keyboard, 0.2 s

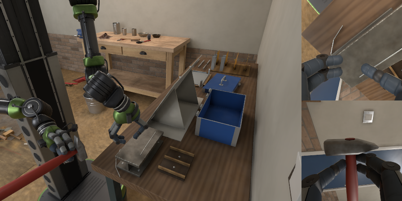R -246 396 392, 71 -10 -69, -3 -99 11, 14, tips 0 -17 145, 12 14 146, -12 14 146. L -86 459 514, 0 100 -3, 95 1 32, 29, tips 0 24 129, 12 -23 131, -12 -22 131. Base. Camera 551, -1 50 87, 100 2 0

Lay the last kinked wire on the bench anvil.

R> a15 f7 s7 x14 L> a12 f3 w2 k3 q4 z8
